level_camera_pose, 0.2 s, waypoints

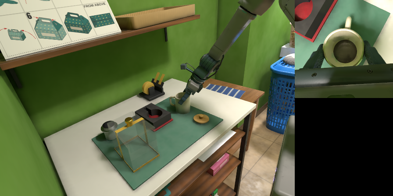R 118 458 811, -54 82 18, 32 0 95, 76. Camera 543, -6 47 88, 99 14 0
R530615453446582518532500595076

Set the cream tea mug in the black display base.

R527608452446582520535500594062
